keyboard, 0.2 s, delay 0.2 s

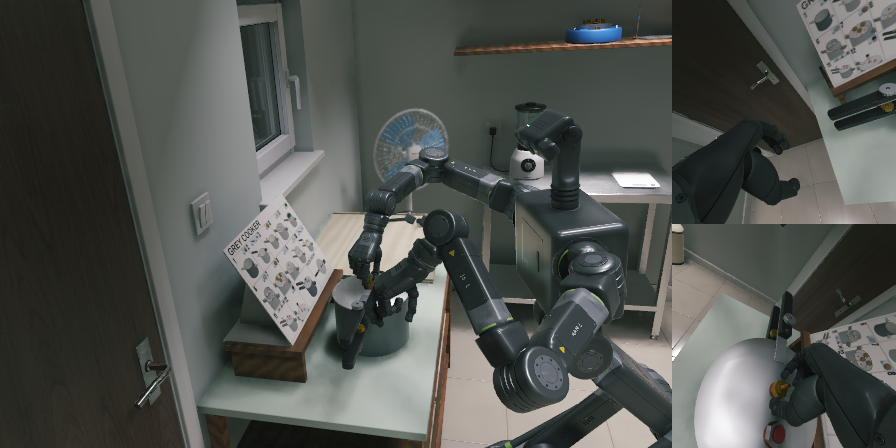R 44 727 1337, 0 100 0, -54 0 -84, 19, tips 16 23 124, 15 71 125, 7 44 74, -9 40 65, -21 39 60. L 76 607 957, 1 100 0, 100 0 4, 44, tips 15 -17 124, 24 -76 125, 6 -77 126, -10 -41 66, -21 -39 60. Base. Camera 911, -3 38 92, 100 7 0

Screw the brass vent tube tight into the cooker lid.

R> q9 x1 L> a1 x1
